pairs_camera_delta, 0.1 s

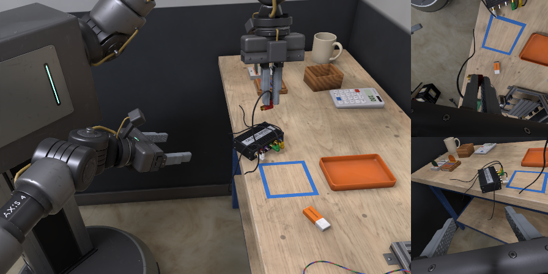R -74 23 807, 72 -2 70, 63 46 -63, 83. L 129 -77 695, 4 93 36, 100 -7 6, 8. Camera 602, -3 -79 -61

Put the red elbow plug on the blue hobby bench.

R: position x=+0 y=+0 z=+0 | L: position x=-15 y=+25 z=+10 rotation rx=-0.1 ry=-0.1 rz=+0.2 grip=-7
